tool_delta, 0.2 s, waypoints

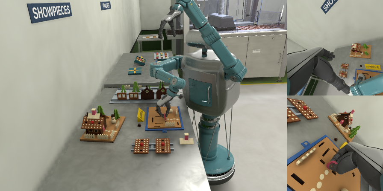R 91 664 1237, 10 100 2, -100 10 0, 3, tips 15 37 124, 21 56 125, 4 55 125. L 123 187 1287, -5 100 -4, 75 6 66, 96, tips 15 12 123, 21 -106 124, 4 -106 125. Base. Camera 711, -2 39 92, 100 6 0

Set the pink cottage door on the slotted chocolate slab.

R500498502494500500497t501509497i500494498m500497499 L500500500 B500500500
